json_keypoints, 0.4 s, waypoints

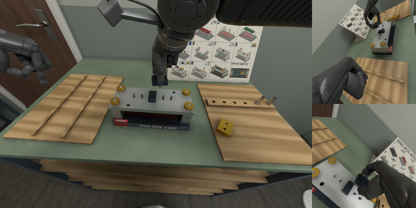R 518 -43 142, -1 0 -100, 100 2 -1, 29, tips 15 24 124, 24 68 125, 6 68 125, -10 43 56, -22 42 51. L 508 282 152, 0 0 -100, -60 80 0, 0, tips 21 -44 80, 17 -47 124, 6 -43 75, -10 -41 67, -23 -38 60. Base. Head -4 30. Camera 227 -6 336, 68 -7 -73, -7 -100 2
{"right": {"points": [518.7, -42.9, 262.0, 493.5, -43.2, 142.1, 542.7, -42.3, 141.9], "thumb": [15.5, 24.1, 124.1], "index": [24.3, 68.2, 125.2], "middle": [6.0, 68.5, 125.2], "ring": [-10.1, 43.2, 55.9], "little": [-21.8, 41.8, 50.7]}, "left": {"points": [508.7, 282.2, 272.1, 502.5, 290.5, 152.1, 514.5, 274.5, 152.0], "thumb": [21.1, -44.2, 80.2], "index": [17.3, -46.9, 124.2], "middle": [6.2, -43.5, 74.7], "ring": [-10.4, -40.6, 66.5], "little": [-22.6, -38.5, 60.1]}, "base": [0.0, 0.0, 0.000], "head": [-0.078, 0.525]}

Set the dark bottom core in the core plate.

{"right": {"points": [504.8, 22.9, 254.1, 487.0, 26.7, 134.3, 521.1, 21.1, 134.0], "thumb": [16.5, 38.8, 120.3], "index": [23.4, 60.9, 123.3], "middle": [6.4, 62.0, 123.2], "ring": [-10.4, 42.6, 56.2], "little": [-21.4, 41.8, 51.2]}, "left": {"points": [508.2, 282.7, 272.5, 502.1, 290.9, 152.5, 514.1, 274.9, 152.5], "thumb": [21.1, -44.4, 80.2], "index": [17.0, -48.3, 124.6], "middle": [6.1, -43.3, 75.0], "ring": [-10.1, -40.2, 66.8], "little": [-22.6, -38.5, 60.0]}, "base": [0.0, 0.1, 0.000], "head": [-0.076, 0.525]}
